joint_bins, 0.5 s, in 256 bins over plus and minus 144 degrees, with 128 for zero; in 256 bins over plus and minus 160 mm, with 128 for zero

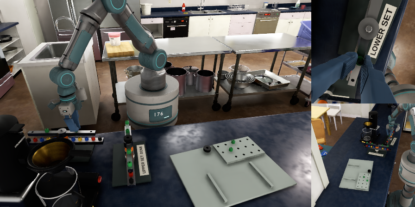R joints 62 33 107 1 41 -134, 281 -466 141, 0 1 -100, -95 31 0, 13. Torso joints 316. Base. Camera 1120 -377 720, -81 29 -52, 34 94 -1

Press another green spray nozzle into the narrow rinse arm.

128 130 128 128 126 128 0 128 128 128 128
